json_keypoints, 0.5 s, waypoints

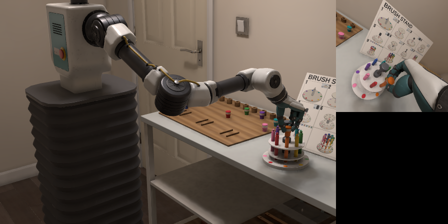R 473 -566 149, 5 2 -100, 98 -18 5, 14, tips 16 32 124, 24 60 126, 6 60 125, -10 43 56, -22 42 50. Base. Camera -659 -1472 691, 54 78 -32, 81 -58 -3
{"arm": {"points": [467.0, -568.5, 268.7, 456.9, -563.0, 148.0, 490.1, -569.2, 149.7], "thumb": [15.9, 31.6, 124.1], "index": [24.3, 60.5, 125.7], "middle": [6.4, 60.4, 124.8], "ring": [-10.1, 42.9, 55.7], "little": [-21.8, 41.6, 50.4]}, "base": [0.0, 0.0, 0.000]}

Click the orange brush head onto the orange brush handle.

{"arm": {"points": [464.0, -567.6, 254.6, 460.5, -563.3, 134.3, 480.1, -567.0, 135.2], "thumb": [18.9, 62.6, 111.1], "index": [21.3, 42.5, 118.7], "middle": [5.8, 49.1, 119.3], "ring": [-10.4, 42.3, 56.0], "little": [-21.3, 41.2, 50.7]}, "base": [-0.1, 0.1, -0.001]}
